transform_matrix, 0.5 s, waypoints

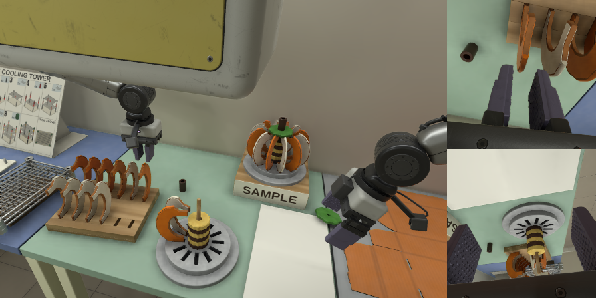R 181 -312 196, 0 34 -94, -100 0 0, 94. L 314 184 166, 0 0 -100, -13 99 0, 20. Base. Camera -245 -170 577, 84 19 -52, 25 -97 6
right matrix: -0.002 -1.000 0.004 0.181 -0.940 0.004 0.340 -0.312 -0.340 -0.003 -0.940 0.196; gripper: 0.094
left matrix: -0.991 -0.134 -0.002 0.314 -0.134 0.991 -0.003 0.184 0.002 -0.003 -1.000 0.166; gripper: 0.020
base: 0.000 0.000 0.000

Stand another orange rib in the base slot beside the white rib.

right matrix: -0.002 -1.000 0.004 0.181 -0.940 0.003 0.340 -0.312 -0.340 -0.003 -0.940 0.196
left matrix: -0.991 -0.136 -0.001 0.314 -0.136 0.991 -0.003 0.183 0.002 -0.002 -1.000 0.112
